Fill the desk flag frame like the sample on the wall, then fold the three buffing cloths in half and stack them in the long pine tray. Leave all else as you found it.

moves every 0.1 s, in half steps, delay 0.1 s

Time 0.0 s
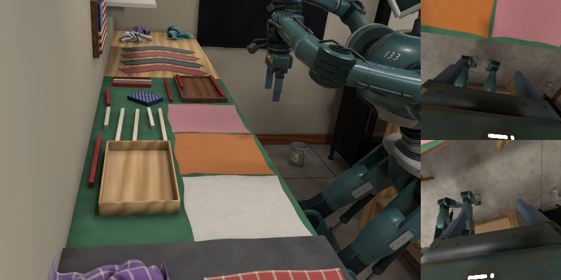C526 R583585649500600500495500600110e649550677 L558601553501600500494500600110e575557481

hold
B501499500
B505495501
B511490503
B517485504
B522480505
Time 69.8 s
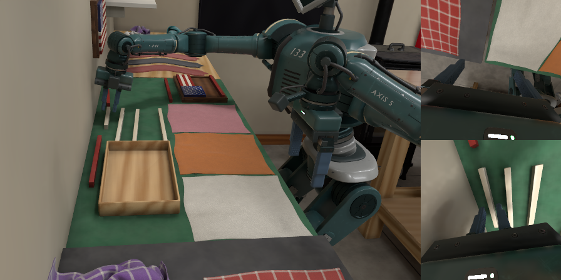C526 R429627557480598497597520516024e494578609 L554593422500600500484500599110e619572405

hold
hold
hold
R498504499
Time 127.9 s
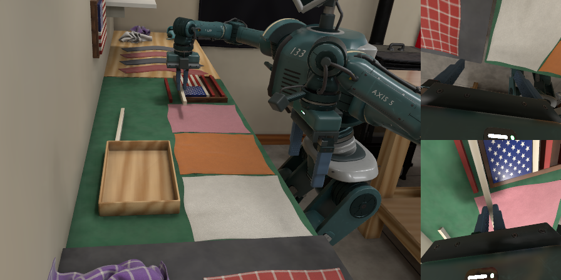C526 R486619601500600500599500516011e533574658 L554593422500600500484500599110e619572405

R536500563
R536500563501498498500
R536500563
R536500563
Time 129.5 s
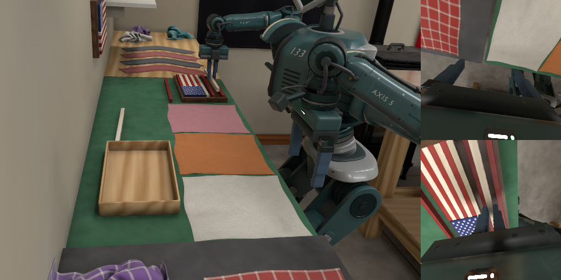C526 R512622649500600500598500519011e585559664 L554593422500600500484500599110e619572405

R500504500
hold
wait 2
R499504497
R497508496499498497500
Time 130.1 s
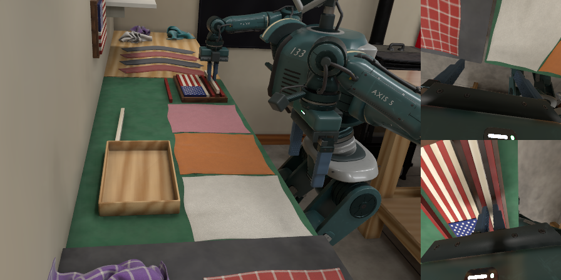C526 R512623649500600500598500519011e585559664 L554593422500600500484500599110e619572405

R497510496
R498510499501500498500
R500508500
R501506498
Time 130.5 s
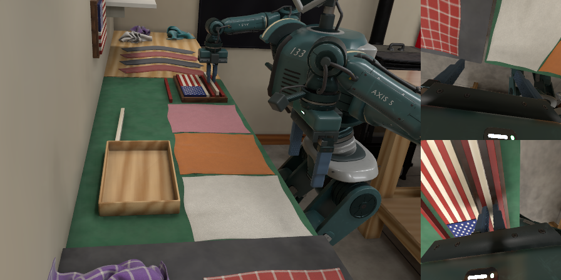C526 R512625649501600500598499520011e584559665 L554593422500600500484500599110e619572405

hold
hold
hold
hold
R501502503e502508501
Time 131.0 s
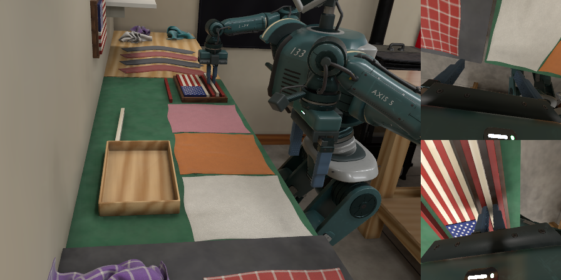C526 R512626648501600500598499520011e584559665 L554593422500600500484500599110e619572405

R501504503
R500506500
R497504498
R494502499
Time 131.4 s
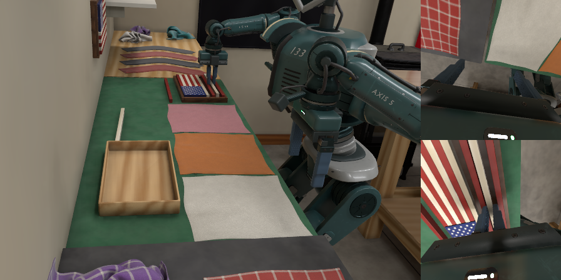C526 R512627649501600500598499519011e584560665 L554593422500600500484500599110e619571405

R494500499
R494500499
R492500498
R492500498
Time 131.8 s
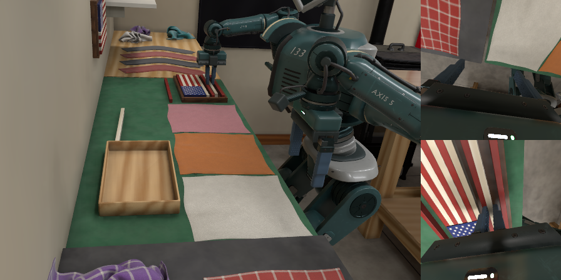C526 R511627648501600500598499519011e582560665 L554593422500600500484500599110e619571405

R492500498
R494500499
R496500500
R496500500
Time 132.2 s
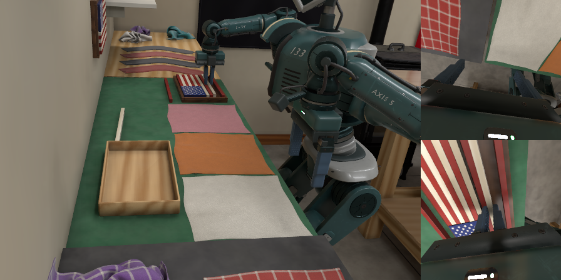C526 R509627648501600500598499519011e581561665 L554593422500600500484500599110e619571405

hold
R497500501
hold
hold
hold
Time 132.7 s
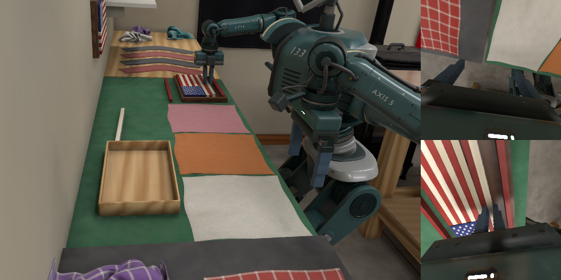C526 R508627648501600500598499519011e580561666 L554593422500600500484500599110e619571405

hold
R500500500500502500500
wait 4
R498502499500500500505
hold
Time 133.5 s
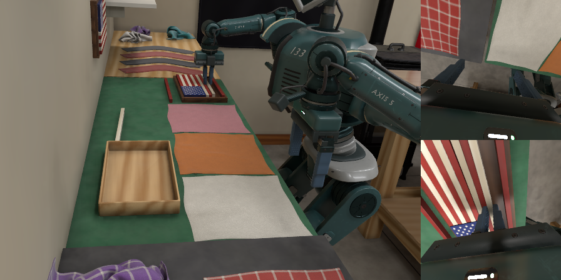C526 R508627648501600500598499519011e580561666 L554593422500600500484500599110e619571405

R500500500
hold
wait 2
R500492500
R500482500
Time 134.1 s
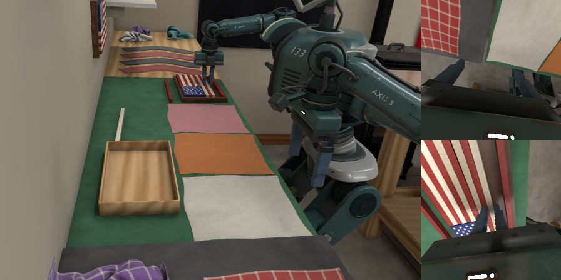C526 R508627648501600500598499519016e580561666 L554593422500600500484500599110e619571405

R495468497
R485462494500500500503
R460472489
R438486484
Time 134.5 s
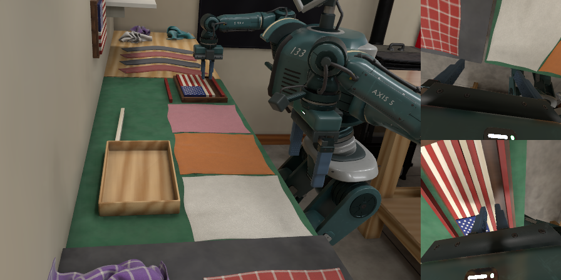C526 R506620647501600501598499519019e579561666 L554593422500600500484500599110e619571405

R427494480499502502500
R423498478499502502504
R422498479
R422498479
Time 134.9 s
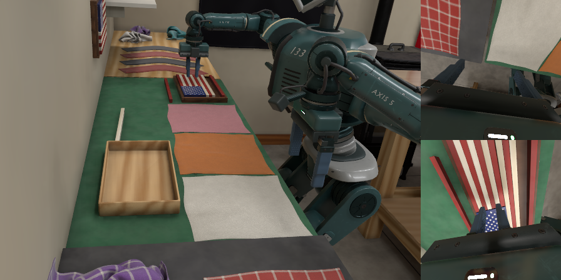C526 R491619643501600500598499518023e564565667 L554593422500600500484500599110e619571405

R422498479
R425502479499502502503
R437514481
R452530487
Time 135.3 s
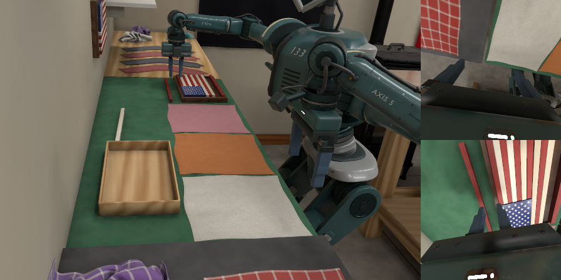C526 R474620639500600500599500517026e547571664 L554593422500600500484500599110e619571405

R473546494
R489552499
R500544500
R500528500
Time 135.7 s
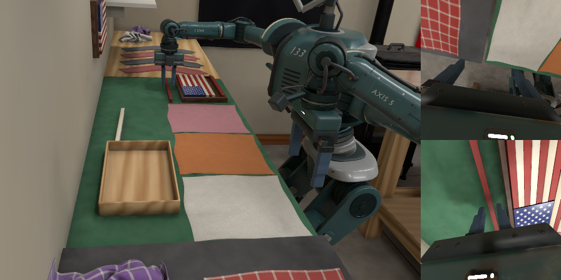C526 R470629638500600500599500517026e541574661 L554593422500600500484500599110e619571405

R500512500
hold
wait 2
R500500500
R500502500500500500495
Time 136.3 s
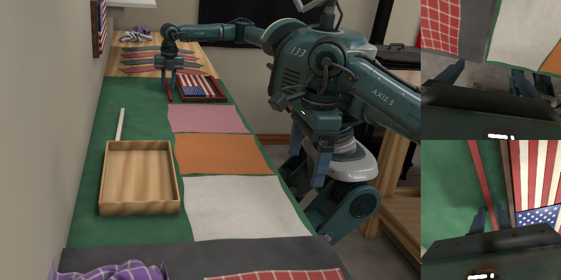C526 R470631638500600500599500517026e541574661 L554593422500600500484500599110e619571405

hold
R500500500500500500495
hold
R498500499500500500495
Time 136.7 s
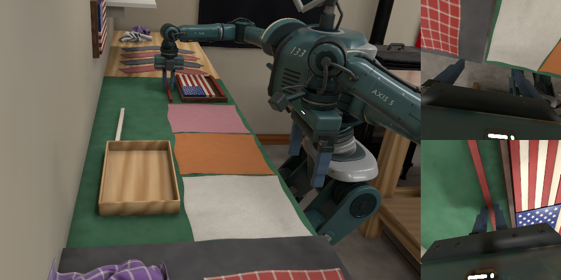C526 R470632638500600500599500517016e541574661 L554593422500600500484500599110e619571405

hold
R500500500500500500497
hold
R500500500500500500497
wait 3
R500492500
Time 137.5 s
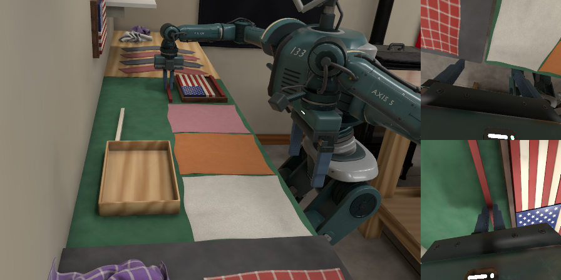C526 R470631637500600500599500517011e541574661 L554593422500600500484500599110e619571405

R500484500
R500468500
R504456500
R516454504
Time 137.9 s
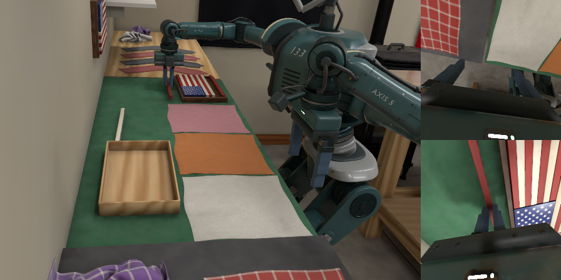C526 R469627637500600500599500517011e541574661 L554593422500600500484500599110e619571405

R529462509
R545476514
R560488515
R568496518500498500500
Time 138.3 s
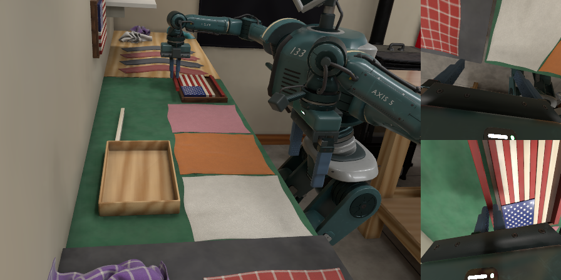C526 R477620640500600500599500517011e546571663 L554593422500600500484500599110e619571405

R569498520
R569498520e572480511
R567498519e572486506
R568496518501498498500
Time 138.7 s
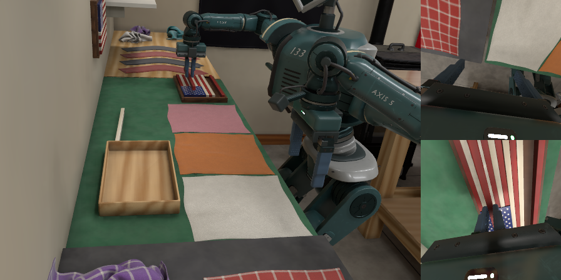C526 R492619644499600500598501518011e561566666 L554593422500600500484500599110e619571405

R568498518
R567498519
R565498518500500500500
R551508515
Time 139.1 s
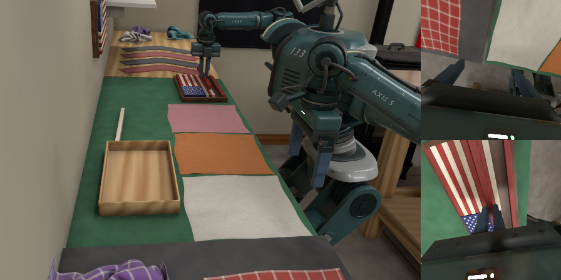C526 R506619647500600500598500519011e577562666 L554593422500600500484500599110e619572405

R534518510
R515520506
R505518503
R500510500
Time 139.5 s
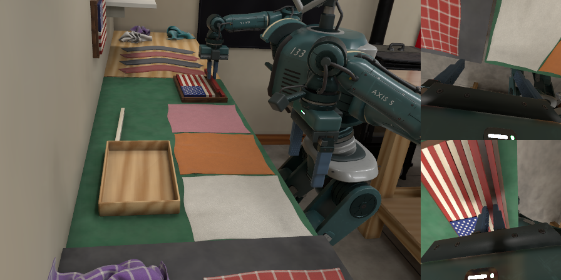C526 R512622649500600500598500519011e585559664 L554593422500600500484500599110e619572405

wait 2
R500500500
hold
R500504500
R498510499
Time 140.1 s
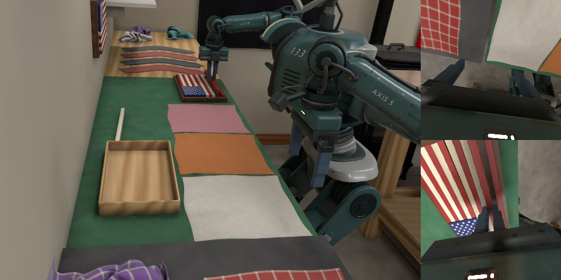C526 R512623649500600500598500519011e585559664 L554593422500600500484500599110e619572405

R498512499
R498510499498500499500
R498508499
R500506500
